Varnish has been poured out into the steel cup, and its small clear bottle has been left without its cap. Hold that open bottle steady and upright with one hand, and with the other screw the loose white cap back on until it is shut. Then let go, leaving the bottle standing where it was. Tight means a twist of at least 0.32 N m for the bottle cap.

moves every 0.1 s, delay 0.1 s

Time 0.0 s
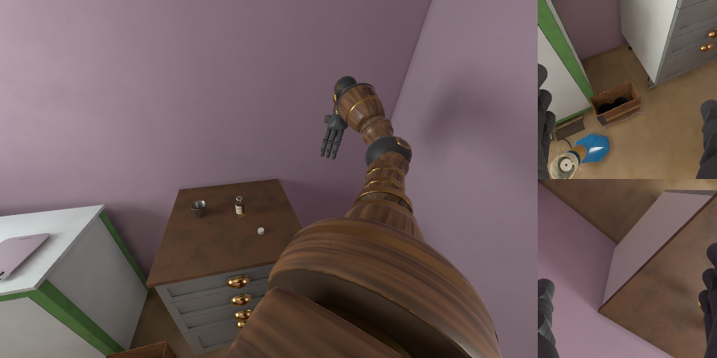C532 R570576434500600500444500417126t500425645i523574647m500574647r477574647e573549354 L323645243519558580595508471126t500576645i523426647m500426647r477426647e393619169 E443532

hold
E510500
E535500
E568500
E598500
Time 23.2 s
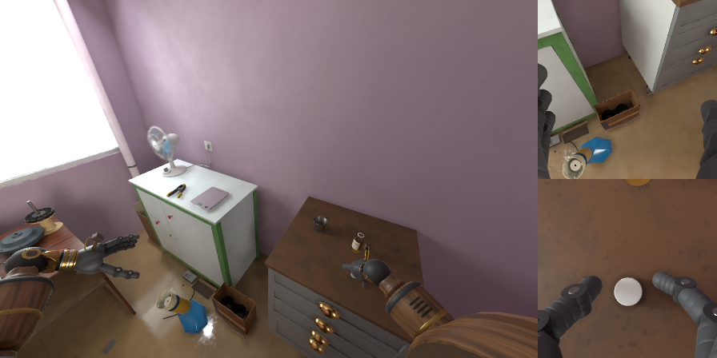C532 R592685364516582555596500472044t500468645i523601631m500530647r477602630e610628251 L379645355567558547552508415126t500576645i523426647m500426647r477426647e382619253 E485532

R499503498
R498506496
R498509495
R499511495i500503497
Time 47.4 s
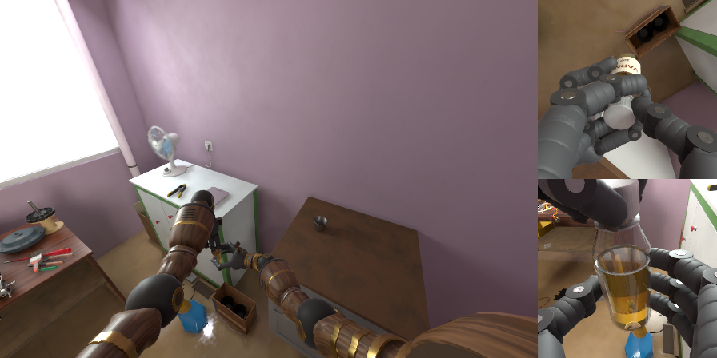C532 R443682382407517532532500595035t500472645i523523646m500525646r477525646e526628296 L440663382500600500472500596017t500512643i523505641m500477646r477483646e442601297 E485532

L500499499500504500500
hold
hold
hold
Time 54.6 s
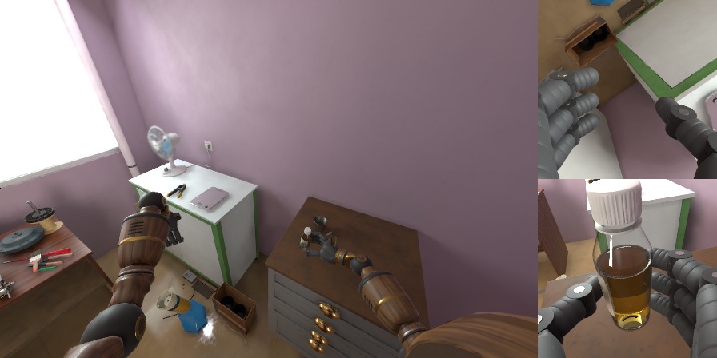C532 R545671390430524568570501572035t500473645i523523647m500525646r477525646e591637267 L400653388493595531462469587050t500534645i523467647m500467647r477467646e423612288 E485532

R556503504500510499500
R555505504499510499500
R554505505499510500500
R554505505500510500500
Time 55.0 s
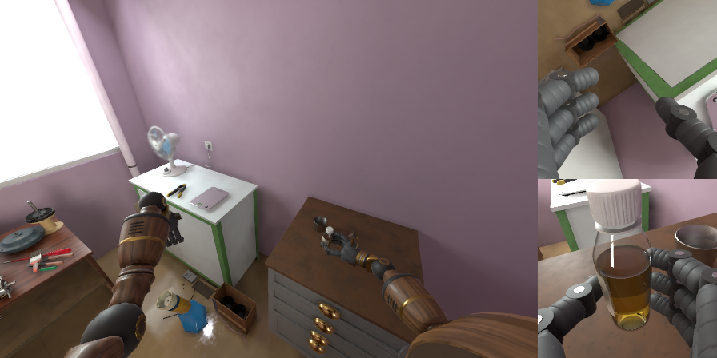C532 R573673392442525578581501559035t500473645i523523647m500525646r477525646e604630265 L400653388493595531462469587050t500534645i523467647m500467647r477467646e423612288 E485532

R554505505500510499500
R552506504499510499500
R548506504499509500500
R540507504500508500500
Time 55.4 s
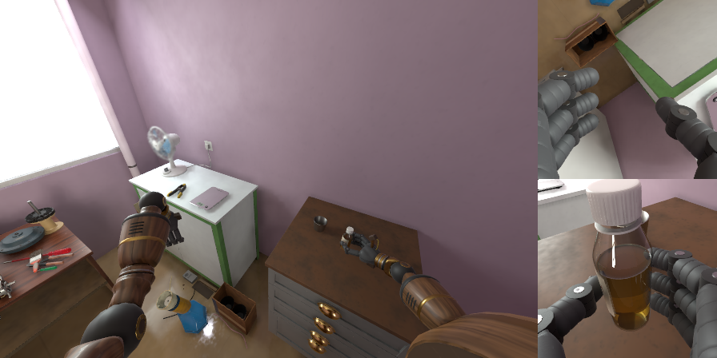C532 R594676393453526584587501549035t500473645i523523647m500525646r477525646e608626266 L400652388493595531462469587050t500534645i523467647m500467647r477467646e423612288 E485532

R531508503500506499500
R520509502500504499500
R511508501
R504508499500501500500
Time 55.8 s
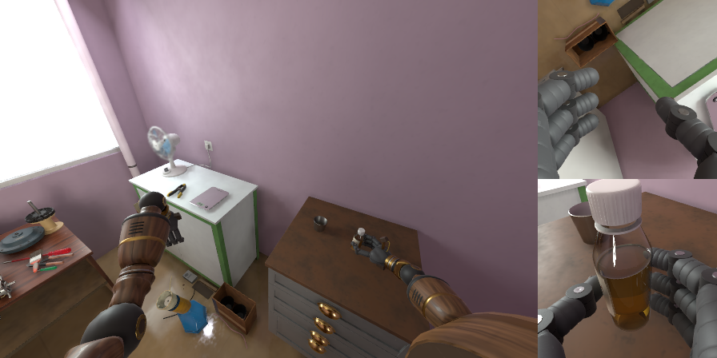C532 R606680395459526588591501542035t500473645i523523647m500525646r477525646e609625270 L400653388493595531462469587050t500534645i523467647m500467647r477467646e423612288 E485532

R501506500
R499505499
R499502499
hold
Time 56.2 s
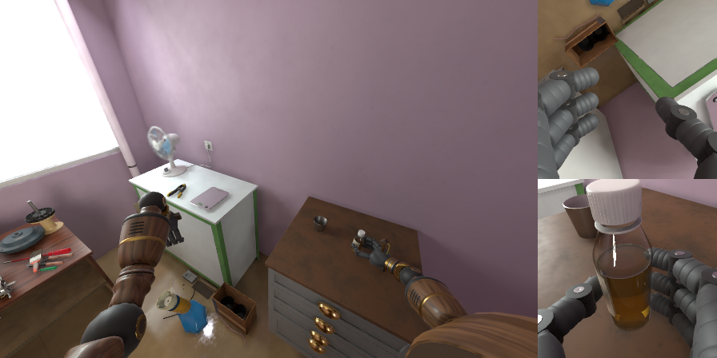C532 R607682395460526588591501541035t500473645i523523647m500525646r477526646e607626272 L400653388493595531462469587050t500534645i523467647m500467647r477467646e423612288 E485532

hold
R500501500t500515495i500492498m500492498r500493498
Rt500499500i500499500m500499500r500499500
Rt500498500i500501500m500501500r500501500
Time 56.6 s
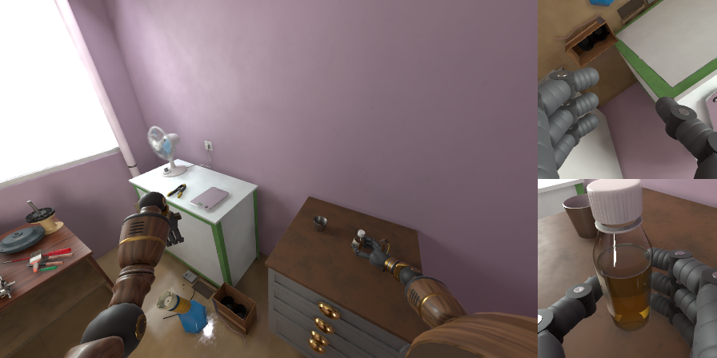C532 R607682395460526588591501541035t500473645i523524647m500526646r477526646e606626272 L400653388493595531462469587050t500534645i523467647m500467647r477467646e423612288 E485532

Rt500497500i500503500m500503500r500503500
Rt500497500i500504500m500504500r500504500
Rt500493500i500511499m500508500r500508500
Rt500485500i500517499m500515500r500515500
